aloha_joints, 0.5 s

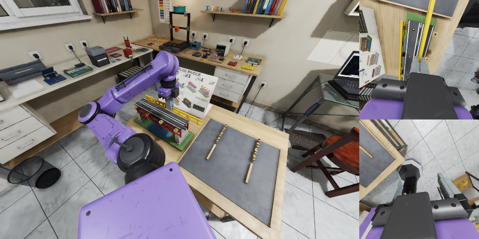R joints 162 56 44 115 90 115 -173, 397 -256 343, 0 0 -100, -1 -100 0, 94. L joints 108 120 99 127 -19 -152 9, 262 499 252, 1 -1 -100, -88 -47 -1, 5. Torso joints 733. Head 62 47. Camera 87 71 648, 32 60 -73, 88 -47 0
[1.882, 2.088, 1.726, 2.208, -0.327, -2.647, 0.161, 0.05, 2.820, 0.985, 0.774, 2.014, 1.570, 2.009, -3.012, 1.00, 0.733, 1.083, 0.819]

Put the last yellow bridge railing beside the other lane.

[1.867, 2.388, 1.670, 2.189, -0.568, -2.526, -0.287, 0.00, 2.816, 0.986, 0.773, 2.016, 1.568, 2.003, -3.008, 1.00, 0.734, 1.080, 0.819]
